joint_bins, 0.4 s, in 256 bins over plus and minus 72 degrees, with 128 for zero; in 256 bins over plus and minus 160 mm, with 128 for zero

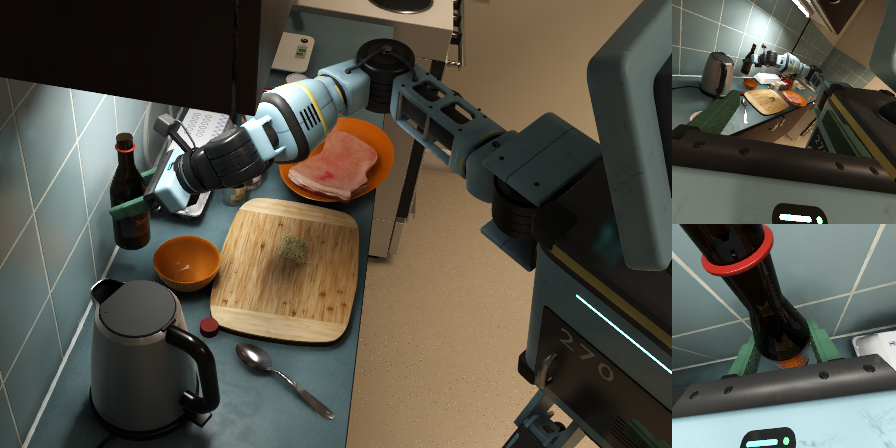R joints 92 97 -78 107 -142 57 75, 460 -686 155, 58 -58 -57, -71 -70 -2, 57. L joints 72 34 -19 118 -57 68 -10, 383 86 377, -15 -99 -7, -95 13 27, 110. Torso joints 462. Camera 848 180 992, -52 -52 -68, -78 62 12

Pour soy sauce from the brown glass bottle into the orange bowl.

128 130 129 130 131 127 126 110 128 128 128 128 128 128 128 255 128
